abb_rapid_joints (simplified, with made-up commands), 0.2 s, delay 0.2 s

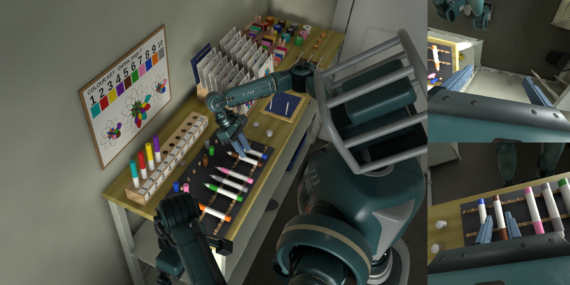R joints 81 41 -94 84 -71 105 -135, 402 -226 54, -57 1 -82, 0 100 1, 28. L joints 8 111 14 127 120 -94 39, 295 342 259, 0 0 -100, 0 100 0, 110. Torso joints 348. Base. Camera 61 661 1022, 33 -63 -70, -88 -47 0
T_ROB_R: MoveAbsJ [81.3,41.1,-93.6,84.3,-71.3,104.8,-135.0], v10, fine, tool0;
T_ROB_R: g_MoveTo 28.2;
T_ROB_L: MoveAbsJ [8.4,110.8,13.7,126.9,120.0,-94.5,39.1], v10, fine, tool0;
T_ROB_L: g_MoveTo 110.0;
Set_torso [348.3];
Set_base [0.0,0.0,0.0];

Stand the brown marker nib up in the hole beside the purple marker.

T_ROB_R: MoveAbsJ [78.8,39.9,-94.4,82.2,-73.4,102.7,-137.0], v100, fine, tool0;
Set_base [-0.1,-0.2,0.0];
